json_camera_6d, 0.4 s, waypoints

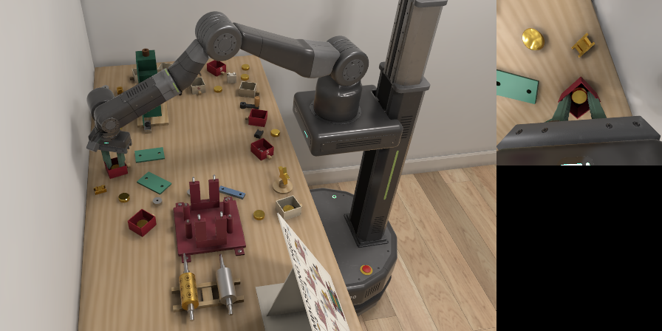R -402 -2 1589, -2 74 68, -98 -14 13, 32. Base. Camera 1097, 2 -74 -67
{"arm": {"position": [-0.402, -0.002, 1.589], "rotation": [-0.197, 0.661, -0.724, -0.980, -0.144, 0.135], "gripper": 0.032}, "base": [0.000, 0.000, 0.000]}

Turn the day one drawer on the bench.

{"arm": {"position": [-0.402, -0.002, 1.589], "rotation": [-0.200, 0.661, -0.724, -0.980, -0.146, 0.137], "gripper": 0.022}, "base": [0.000, 0.000, 0.000]}
